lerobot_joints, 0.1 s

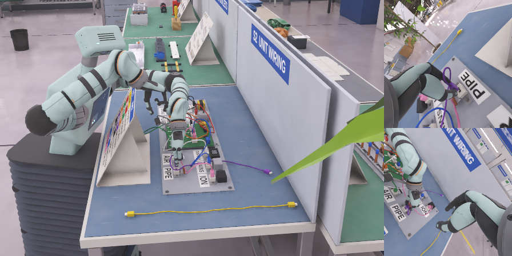R joints 120 106 -64 114 139 -90 38, 474 -300 1100, 7 -1 -100, 86 50 6, 19, tips 13 17 105, 13 61 105, 5 36 62. L joints 106 19 -72 80 99 -64 27, 505 -192 851, 0 0 -100, -26 97 0, 5, tips 13 -27 105, 13 -52 105, 6 -37 55. Torso joints 120. Base. Camera 824 -1625 1660, -16 89 -42, 99 17 -2
{"right_j1.pos": 119.9, "right_j2.pos": 106.3, "right_j3.pos": -64.4, "right_j4.pos": 113.8, "right_j5.pos": 138.9, "right_j6.pos": -89.9, "right_j7.pos": 37.6, "right_grip.pos": 23, "right_thumb_x.pos": 12.7, "right_thumb_y.pos": 17.4, "right_thumb_z.pos": 104.8, "right_index_x.pos": 13.0, "right_index_y.pos": 61.1, "right_index_z.pos": 105.2, "right_middle_x.pos": 5.4, "right_middle_y.pos": 36.4, "right_middle_z.pos": 62.2, "left_j1.pos": 105.7, "left_j2.pos": 18.6, "left_j3.pos": -71.8, "left_j4.pos": 79.5, "left_j5.pos": 99.1, "left_j6.pos": -63.7, "left_j7.pos": 26.8, "left_grip.pos": 6, "left_thumb_x.pos": 12.7, "left_thumb_y.pos": -27.0, "left_thumb_z.pos": 104.7, "left_index_x.pos": 13.0, "left_index_y.pos": -51.6, "left_index_z.pos": 105.4, "left_middle_x.pos": 5.8, "left_middle_y.pos": -37.2, "left_middle_z.pos": 55.4, "t1.pos": 119.8, "forward.pos": 0.0, "left.pos": 0.0, "turn_left.pos": 0.0}

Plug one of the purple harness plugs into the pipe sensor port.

{"right_j1.pos": 119.9, "right_j2.pos": 106.3, "right_j3.pos": -64.4, "right_j4.pos": 113.8, "right_j5.pos": 138.9, "right_j6.pos": -89.9, "right_j7.pos": 37.6, "right_grip.pos": 23, "right_thumb_x.pos": 12.9, "right_thumb_y.pos": 17.4, "right_thumb_z.pos": 104.8, "right_index_x.pos": 13.0, "right_index_y.pos": 61.0, "right_index_z.pos": 105.2, "right_middle_x.pos": 5.3, "right_middle_y.pos": 36.5, "right_middle_z.pos": 61.6, "left_j1.pos": 105.4, "left_j2.pos": 18.2, "left_j3.pos": -71.9, "left_j4.pos": 79.1, "left_j5.pos": 98.7, "left_j6.pos": -63.4, "left_j7.pos": 26.6, "left_grip.pos": 0, "left_thumb_x.pos": 12.9, "left_thumb_y.pos": -32.8, "left_thumb_z.pos": 103.3, "left_index_x.pos": 13.0, "left_index_y.pos": -46.3, "left_index_z.pos": 104.5, "left_middle_x.pos": 5.8, "left_middle_y.pos": -37.0, "left_middle_z.pos": 54.8, "t1.pos": 119.8, "forward.pos": 0.0, "left.pos": 0.0, "turn_left.pos": 0.0}
